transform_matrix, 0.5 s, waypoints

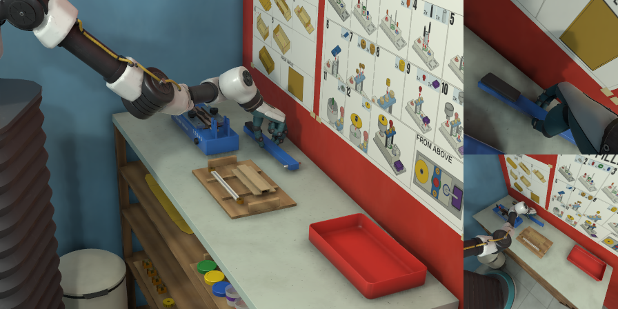R 418 -673 24, 1 0 -100, 49 -87 0, 22, tips 15 27 124, 24 64 125, 6 64 125, -10 42 56, -22 41 51. Base. Camera -1475 -768 859, 90 9 -42, 10 -99 0
matrix: 0.873 0.488 0.007 0.418 0.488 -0.873 0.003 -0.673 0.007 0.001 -1.000 0.024; gripper: 0.022; thumb: 0.015 0.027 0.124; index: 0.024 0.064 0.125; middle: 0.006 0.064 0.125; ring: -0.010 0.042 0.056; little: -0.022 0.041 0.051
base: 0.000 0.000 0.000

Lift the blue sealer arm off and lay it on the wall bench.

matrix: 0.873 0.488 0.007 0.417 0.488 -0.873 0.003 -0.673 0.007 0.001 -1.000 0.026; gripper: 0.007; thumb: 0.018 0.054 0.114; index: 0.022 0.049 0.121; middle: 0.006 0.051 0.119; ring: -0.011 0.042 0.056
